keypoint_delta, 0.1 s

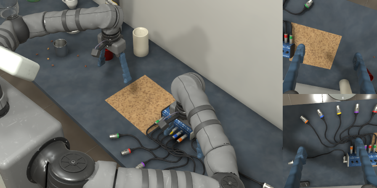R 110 1198 939, 0 100 0, -74 0 68, 124. L -130 1191 1274, 0 100 0, -74 0 68, 124. Camera 2142, -2 72 70, 100 2 0

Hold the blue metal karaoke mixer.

R500500500471500527529500473 L500500500529500473471500527
